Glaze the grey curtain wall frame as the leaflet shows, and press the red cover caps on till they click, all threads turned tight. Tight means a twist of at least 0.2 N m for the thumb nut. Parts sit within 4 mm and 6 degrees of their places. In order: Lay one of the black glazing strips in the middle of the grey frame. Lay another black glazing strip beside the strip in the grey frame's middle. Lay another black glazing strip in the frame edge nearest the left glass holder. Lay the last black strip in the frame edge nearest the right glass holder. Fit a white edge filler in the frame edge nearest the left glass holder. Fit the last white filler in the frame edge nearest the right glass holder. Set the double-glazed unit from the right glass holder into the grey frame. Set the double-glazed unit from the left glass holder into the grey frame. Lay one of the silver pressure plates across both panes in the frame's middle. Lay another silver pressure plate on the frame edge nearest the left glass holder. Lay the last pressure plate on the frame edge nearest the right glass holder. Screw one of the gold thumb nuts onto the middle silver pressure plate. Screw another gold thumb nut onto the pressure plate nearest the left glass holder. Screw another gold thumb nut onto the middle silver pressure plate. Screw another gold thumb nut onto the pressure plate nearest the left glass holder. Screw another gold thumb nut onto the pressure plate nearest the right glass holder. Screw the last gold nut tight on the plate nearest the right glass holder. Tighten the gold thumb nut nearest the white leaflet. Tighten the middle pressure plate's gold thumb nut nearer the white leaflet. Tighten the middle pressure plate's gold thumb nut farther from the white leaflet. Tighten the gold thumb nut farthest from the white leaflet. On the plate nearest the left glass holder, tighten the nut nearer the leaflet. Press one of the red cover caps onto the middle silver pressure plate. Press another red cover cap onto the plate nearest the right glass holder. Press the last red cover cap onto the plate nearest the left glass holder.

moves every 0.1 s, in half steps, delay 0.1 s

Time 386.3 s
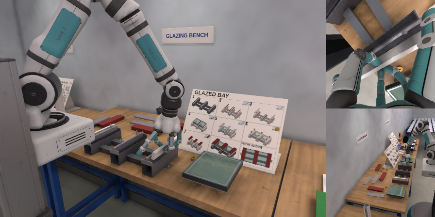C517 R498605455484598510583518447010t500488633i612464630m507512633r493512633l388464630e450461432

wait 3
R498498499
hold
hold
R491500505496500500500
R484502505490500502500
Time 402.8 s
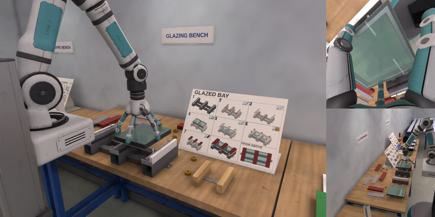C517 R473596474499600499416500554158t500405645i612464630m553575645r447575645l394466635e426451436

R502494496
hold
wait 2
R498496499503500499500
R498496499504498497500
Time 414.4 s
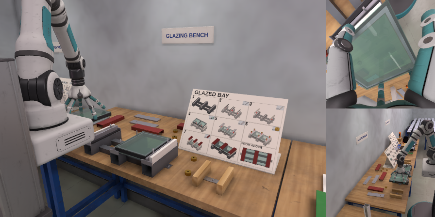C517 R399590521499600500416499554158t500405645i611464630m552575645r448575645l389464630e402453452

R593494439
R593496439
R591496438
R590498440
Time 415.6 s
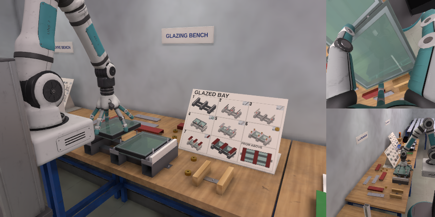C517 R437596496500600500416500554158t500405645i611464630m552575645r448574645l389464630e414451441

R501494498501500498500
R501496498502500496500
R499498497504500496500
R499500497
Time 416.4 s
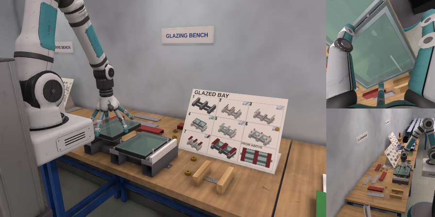C517 R437598497502600501416501554158t500405645i611464630m552575645r448574645l389464630e414451442

R501504498
R501504498
R501504498
R500504496
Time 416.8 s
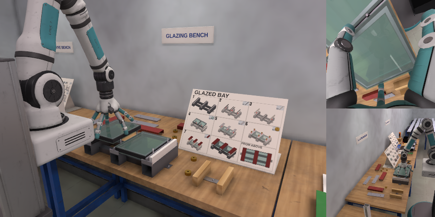C517 R437600497502600501416501554158t500405645i611464630m552575645r448574645l389464630e415452444

R500504496
R502506496
R501506498
R501504498
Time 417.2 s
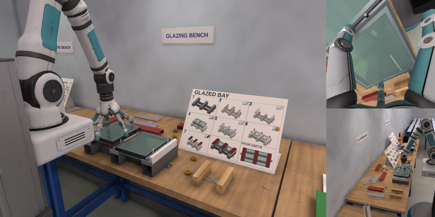C517 R437602496502600501416501554158t500405645i611464630m552575645r448574645l389464630e416452447

R499504497
R499504497
R502504496
R502504496
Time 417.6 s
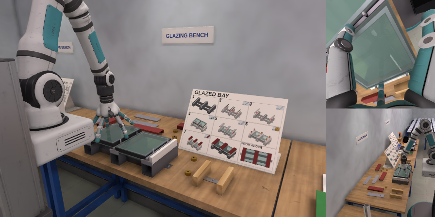C517 R436605497502600501416501554158t500405645i611464630m552575645r448574645l389464630e417453449

R502504496
R499500497
hold
hold
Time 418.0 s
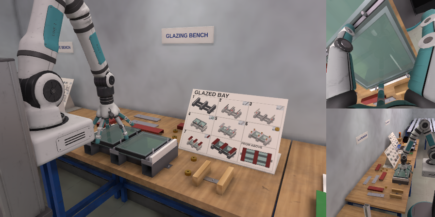C517 R436606496502600501416501554158t500405645i611464630m552575645r448574645l389464630e417454450

R502498496i501499499
Rt500528507m488479506r512478506
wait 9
Rt500495497m500500501r500500501
Rm500500501r500500501
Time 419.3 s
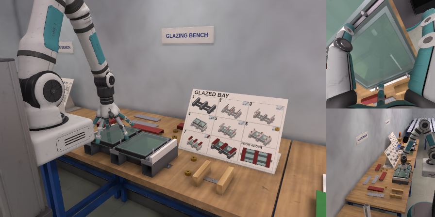C517 R437606496502600501416501554158t500405644i611464630m552575645r448574645l389464630e417454450

Rt500494497r500499500
R501502498500500500500t500495497m500499499r500500499
Rt500499500m500499500
Rt500502501
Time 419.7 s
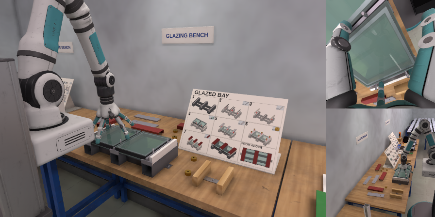C517 R437606496502600501416501554158t500399641i611464630m552576646r449574646l389464630e417454450

R500496496
R500500496
Rt500502501
hold
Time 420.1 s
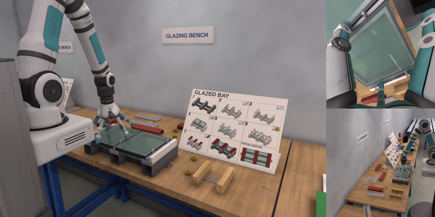C517 R437606496502600501416501554158t500401642i611464630m552576645r449575645l389464630e417454450

Rt500502501
hold
R501500498t500511504i502500499m499495501r501494501l498499499
R501494498t500514504m497492501r503492501
R501484498t500516504m495490502r501494502
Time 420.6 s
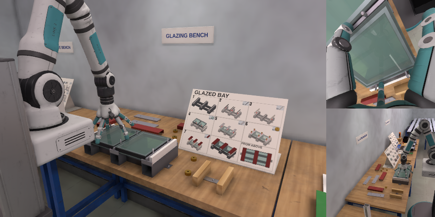C517 R437606496502600501416501554158t500405644i612464629m552575645r449573645l388464630e417454450

R502466496t500506503m499496502r501496502
R503454504500502500500t500507502i498500502m497494502r504494502l504502504
R512460539502512501500t500505502i496501504m497496502r505494502l506502505
R522474578502522501500i494502505l506502505
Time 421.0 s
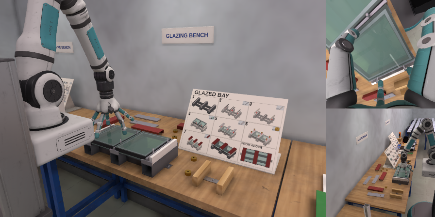C517 R437599498502600501416501555150t500417648i612464629m549568647r452566647l389464630e415452445

R530488602500534500500t500498499i501500499m500501499r499501499l497499498
R533494610500542500500t500500498m499499498r500500498
R532498612502550501500t500503498m498497498r502497498
R530498611502554501500t500508499m495493499r505493499
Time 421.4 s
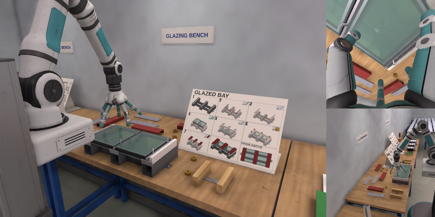C517 R443596520502600500434501575144t500419647i611464630m547565647r454564647l389464630e418456455

R531498609502558501500t500510500m494492500r506492500
R531498609502562501500t500510500m494491500r506491500
R531498609502562501500t500508500m494491500r507491500
R531500609502562501500t500506500m493490500r507490500
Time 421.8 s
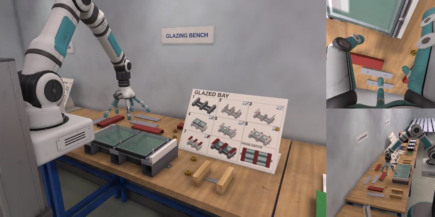C517 R449596544501600500473501596121t500431647i612464629m540556647r460555647l387463629e423465470

R531504609502562501500t500505500m493490500r507490500
R531510609502560501500t500506500m493490500r507490500
R530522606503556499500t500507500m493490500r507490500
R529538599503552499500t500508500m493490500r507490499
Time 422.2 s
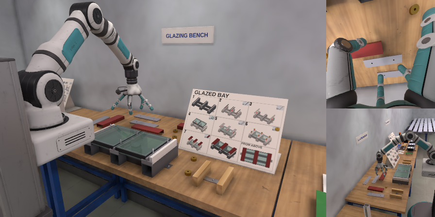C517 R456598568500600499518501598098t500438647i612464629m532544647r468543647l387463629e427480484

R524558583502546501500t500508500m493490497r507490495
R518572563502540501500t500509500m493491494r506492494
R509568536503528499500t500510500m497497498r502497497
R505554513503516499500t500511498m498497496r501498497
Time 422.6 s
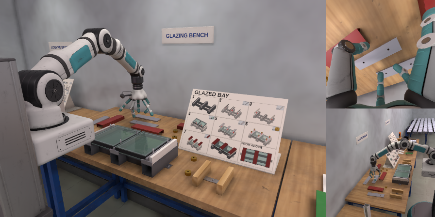C517 R460612584500600498548502587072t500448647i612464629m524533643r477532642l387463629e431502497

R502528501503508499500t500512494
R501508498t500501500i500500501m498497498r502497498l500500501
Rt500504501i497501503m497496498r503496499l505501504
Rt500503497i500499500m500500499r500501500l501500500
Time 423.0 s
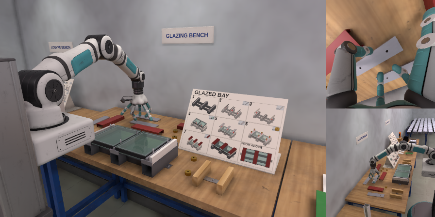C517 R461617586500600499553500585063t500457644i613464629m522531641r478530640l387463629e432508499

R501500498t500505498i499500500m500499500r501500500
R501518498t500505497i496501503m499498499r501499499l499500499
R502536496t500499499i501500499m501501500r499501500l495499495
R500546496t500501498m500501500r499500500
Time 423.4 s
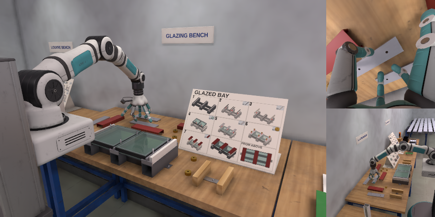C517 R461620586500600499553500585057t500463642i610464631m521529640r479529639l393465634e432510500

R502540496t500499499m501502501r498502501
R501522498t500500499
R501506498
Rm501501500
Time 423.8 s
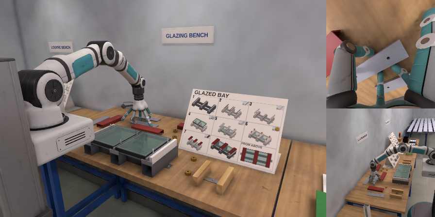C517 R461626586500600499553501585059t500462640i612464629m522530640r477531640l392465633e432515501

hold
Rt500502498m500500498r501499498
R500508496t500506493m498497494r503497494
R500510496t500506494m497496494r503496494
Rm497496495r503496495
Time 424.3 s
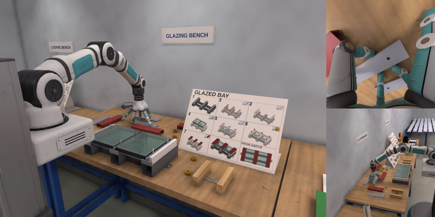C517 R461627586500600499553500585054t500465636i612464629m521528636r479528636l392465633e432515501

Rt500500502m499499500r500499500
R501500498t500503503i498501502m497496499r503496499l497499497
R501500498t500509499i496501504m495493497r505493497l500499500
Rt500514496i494502505m493490495r507490495l503501502
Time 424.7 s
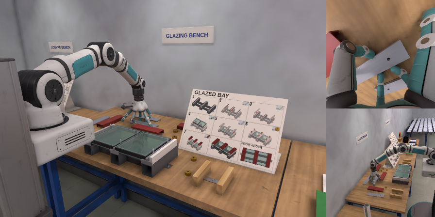C517 R461628586500600499553501585051t500466636i612464630m519527634r481527635l392465633e432516501

Ri494502505l505501504
Rt500513492i494502505m495490493r506490493l506502504
Rt500514490i494502505m495489493r505489492l506502505
Ri503499497r505489493l496499497
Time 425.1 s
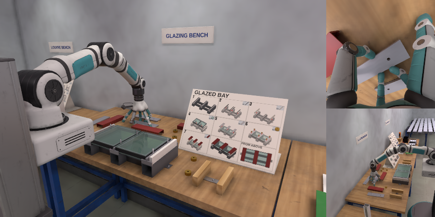C517 R461628586500600499553501585046t500467635i605466636m517525633r483526633l397466637e432516501

Rt500514492m496490495l496499497
Rr504490495l496500497
Ri503499496l496500497
Rt500511494i503499497r503490495l496499497
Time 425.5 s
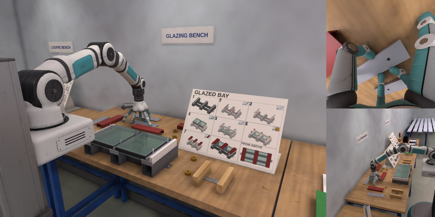C517 R461628586500600499553500585046t500467634i608465633m517525632r484525632l393465634e432516501

Ri503499497
Rl497499497
hold
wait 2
R500474496
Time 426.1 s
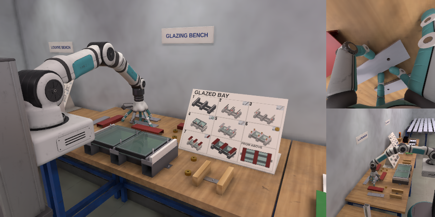C517 R461628586500600500553500585046t500466634i611464630m517525632r483525632l390465632e432516501

R500446496502502501500
R501410498502512501500
R501392489500526500500
R505392462500538500500
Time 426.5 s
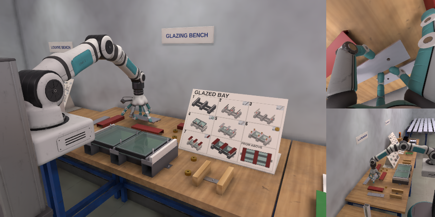C517 R461615586500600500558500581046t500466634i611464630m516524632r483525632l390465632e432508499

R509410428500546500500
R514436400500552500500
R515462383498556499500
R515480376497560501500
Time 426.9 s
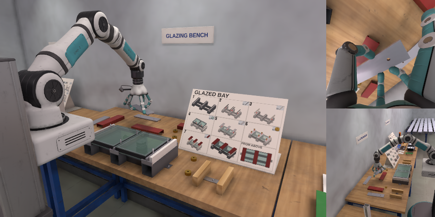C517 R463599569500600501583499556046t500466634i611464630m516524632r483525632l390465632e431487488

R515488376497562501500
R515494376498562499500
R515496376498562499500
R515498374500562500500
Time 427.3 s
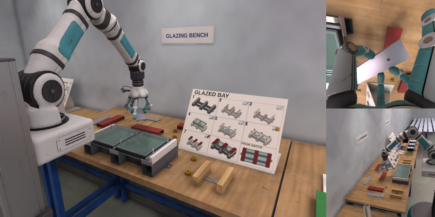C517 R466597543501600500599499513046t500466634i611464630m516524632r483525632l390465632e431471474

R517498375500562500500
R515498376497558501500
R515498376497552501500
R515500378500544500500
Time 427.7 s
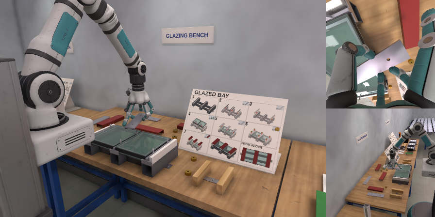C517 R469597517500600500595500469046t500466634i611464630m516524632r483525632l390465632e431461460

R514502386500536500500
R509506409497524501500
R508508435497514501500
R506506465498506499500
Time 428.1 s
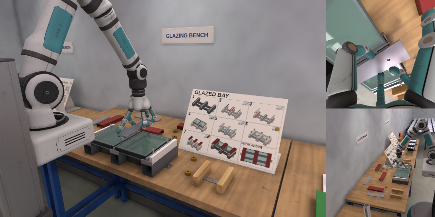C517 R472598495500600500585500448046t500466634i611464630m516524632r483525632l390465632e430456448

hold
hold
hold
R487498498499500502500
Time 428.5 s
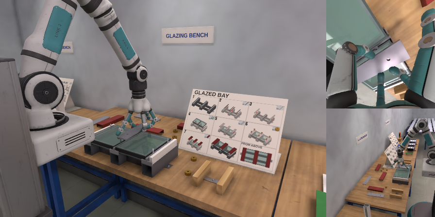C517 R472599493500600500584500446046t500466634i611464630m516524632r483525632l390465632e430456447

R476500499
R466502501498500504500
R466504501
R475508501498502504500
